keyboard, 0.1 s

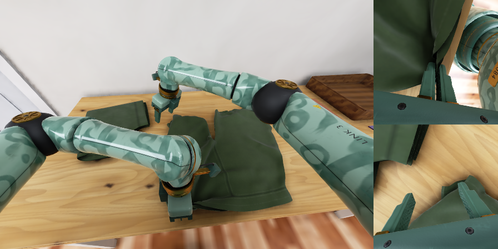R -95 379 426, -24 96 13, 60 4 80, 71. L -14 423 90, 3 98 -19, 9 -20 -98, 4. Base. Head -6 46. Camera 1235, 0 72 70, 100 0 0

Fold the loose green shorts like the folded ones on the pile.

R> f3 q4 x3 L> x4
